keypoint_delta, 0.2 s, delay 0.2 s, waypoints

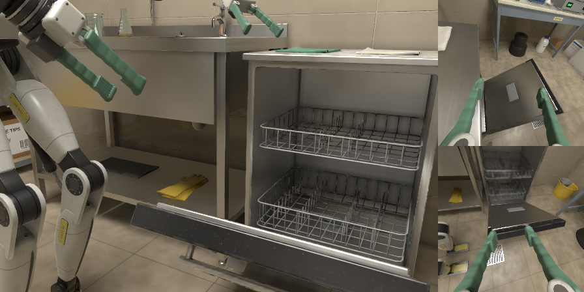R -169 84 634, 55 68 48, 78 -23 -57, 65. L 131 -17 1141, 49 60 -63, -76 -6 -64, 124. Camera 905, 0 29 96, 100 0 0

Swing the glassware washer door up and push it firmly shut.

R508600506546491460448523528 L500500500
